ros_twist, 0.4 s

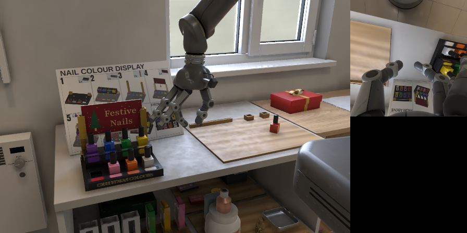R 606 217 932, 0 4 -100, -28 96 4, 28, tips 0 -27 175, 30 124 157, 0 24 178, -30 123 158. Camera -232 450 1260, 92 -20 -34, -21 -98 -1

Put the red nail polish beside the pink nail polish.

twist: {linear: {x: 0.070, y: -0.230, z: -0.009}, angular: {x: -0.03, y: 0.01, z: -0.45}}
gripper: {position: 0.028}
thumb: {thumb_x: 0.000, thumb_y: 0.000, thumb_z: 0.000}
index: {index_x: 0.000, index_y: 0.000, index_z: 0.000}
middle: {middle_x: 0.000, middle_y: 0.000, middle_z: 0.000}
ring: {ring_x: 0.000, ring_y: 0.000, ring_z: 0.000}
